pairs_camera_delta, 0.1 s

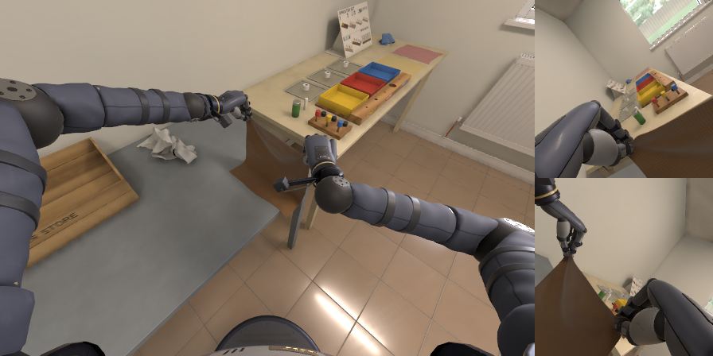R 113 -70 602, 0 1 100, 0 -100 1, 0, tips 16 42 124, 19 53 126, 3 48 125, -12 47 122, -28 49 110. L -67 -211 718, 33 27 91, -56 83 -4, 0, tips 15 -40 125, 20 -51 126, 4 -49 126, -13 -47 122, -28 -49 109. Base. Head 0 50. Camera 625, 0 -64 -77

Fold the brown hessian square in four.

R: position x=+16 y=+2 z=+27 rotation rx=-0.4 ry=+0.0 rz=+0.1 thumb thumb_x=+1 thumb_y=+20 thumb_z=-9 index index_x=+0 index_y=-16 index_z=-6 middle middle_x=+1 middle_y=-4 middle_z=-3 ring ring_x=+0 ring_y=+1 ring_z=+0 little little_x=+0 little_y=+0 little_z=+0 | L: position x=+15 y=+2 z=+28 rotation rx=+0.2 ry=-0.1 rz=-0.1 grip=+1 thumb thumb_x=+3 thumb_y=-24 thumb_z=-10 index index_x=+0 index_y=+14 index_z=-6 middle middle_x=+1 middle_y=+6 middle_z=-3 ring ring_x=+0 ring_y=+0 ring_z=+0 little little_x=+0 little_y=+0 little_z=+0 | base forward=+0 left=+0 turn_left=+0.0
